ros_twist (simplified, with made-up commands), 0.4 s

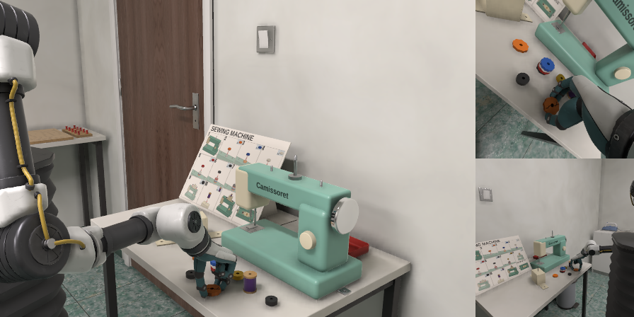R 357 -352 16, 0 0 -100, 98 -19 0, 34, tips 15 21 124, 24 71 125, 6 70 125, -10 43 56, -22 42 51. Base. Camera -429 -879 559, 84 49 -24, 51 -86 1

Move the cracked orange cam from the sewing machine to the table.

twist: {linear: {x: 0.004, y: -0.001, z: -0.001}, angular: {x: 0.00, y: 0.00, z: 0.00}}
gripper: {position: 0.019}
thumb: {thumb_x: 0.000, thumb_y: 0.000, thumb_z: 0.000}
index: {index_x: 0.000, index_y: 0.000, index_z: 0.000}
middle: {middle_x: 0.000, middle_y: 0.000, middle_z: 0.000}
ring: {ring_x: 0.000, ring_y: 0.000, ring_z: 0.000}
little: {little_x: 0.000, little_y: 0.000, little_z: 0.000}
cmd_vel: {linear: {x: 0.000, y: 0.000}, angular: {z: 0.000}}
